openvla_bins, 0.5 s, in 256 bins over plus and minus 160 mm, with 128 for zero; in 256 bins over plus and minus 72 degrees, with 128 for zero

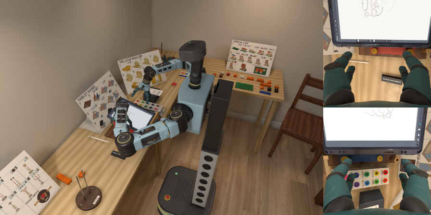R -158 -72 1738, -34 81 47, -90 -42 8, 107, tips 21 -62 131, 19 61 132, -19 62 131, -19 -62 131. L -265 108 1518, -16 50 85, 90 43 -8, 108, tips 21 63 131, 19 -62 131, -19 -61 131, -19 62 131. Base. Camera 1212, 1 -77 -64

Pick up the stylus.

128 122 123 128 128 128 246 128 128 128 128 128 128 128 128 128 128 128 128 128 128 128 128 128 128 245 127 128 128 128 128 128 128 128 128 128 128 128 128 128 128
